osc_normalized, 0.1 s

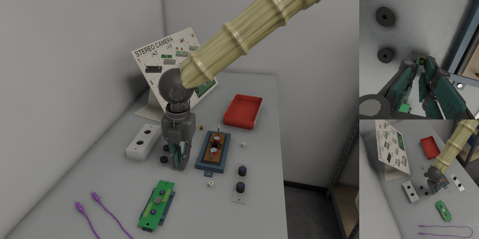R 859 -25 29, 0 0 -100, -99 -17 0, 11. Camera 609 433 498, 40 -74 -54, -89 -45 -5

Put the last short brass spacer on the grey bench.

[0.000, 0.002, -0.017, 0.000, 0.000, 0.000, 0.86]
